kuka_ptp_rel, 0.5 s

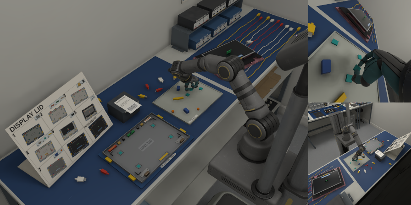R joints 9 42 4 83 -41 71 122, 510 -156 32, 0 0 -100, -32 -95 0, 7, tips 15 25 91, 15 51 92, 6 38 53. Torso joints 537. Base. Camera -199 975 1169, 48 -56 -68, -76 -65 0

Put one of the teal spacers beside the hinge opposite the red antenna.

PTP_REL {A1 -11.28, A2 -12.44, A3 6.53, A4 19.49, A5 -7.23, A6 -8.05, A7 1.22}
GRIP(0.0)
